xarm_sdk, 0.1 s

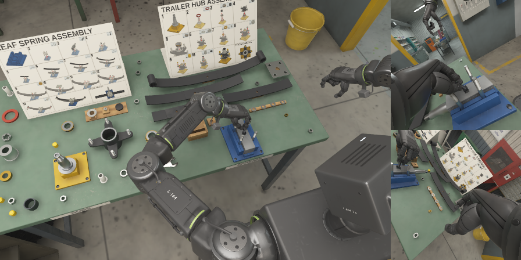R 452 -310 232, 0 0 -100, 91 42 0, 26, tips 13 12 104, 13 66 105, 6 36 62, -8 34 55, -18 33 50. L 462 -16 105, -27 -26 -93, -2 96 -27, 0, tips 12 -36 105, 20 -46 106, 5 -48 105, -8 -34 53, -18 -33 48. Base. Camera 41 324 988, 45 -17 -88, -30 -95 3
right.set_servo_cartesian([452.3, -310.5, 231.7, 179.8, 0.3, 114.9])
right.set_gripper_position(279)
right.move_thumb(12.8, 12.2, 104.3)
right.move_index(12.9, 66.3, 105.2)
right.move_middle(5.7, 36.2, 62.0)
right.move_ring(-7.9, 33.7, 55.1)
right.move_little(-18.3, 33.0, 49.5)
left.set_servo_cartesian([462.3, -15.6, 104.7, -164.1, -15.3, 177.1])
left.set_gripper_position(0)
left.move_thumb(12.4, -35.5, 104.8)
left.move_index(20.2, -46.1, 105.7)
left.move_middle(5.0, -48.5, 105.3)
left.move_ring(-8.1, -33.9, 53.4)
left.move_little(-18.1, -32.7, 48.5)
base.move(0.0, 0.0, 0.0)

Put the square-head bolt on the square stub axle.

right.set_servo_cartesian([452.3, -310.2, 231.8, 179.9, 0.3, 114.9])
right.set_gripper_position(278)
right.move_thumb(12.7, 12.2, 104.4)
right.move_index(12.8, 66.1, 105.1)
right.move_middle(5.7, 36.2, 62.1)
right.move_ring(-7.9, 33.8, 54.4)
right.move_little(-18.2, 33.0, 49.6)
left.set_servo_cartesian([462.3, -14.2, 99.7, -162.5, -15.1, 176.7])
left.move_thumb(13.1, -39.8, 103.5)
left.move_index(19.5, -44.0, 105.0)
left.move_middle(5.0, -46.7, 104.6)
left.move_ring(-8.1, -34.0, 53.2)
left.move_little(-18.0, -32.7, 48.4)
base.move(0.0, 0.1, 0.0)
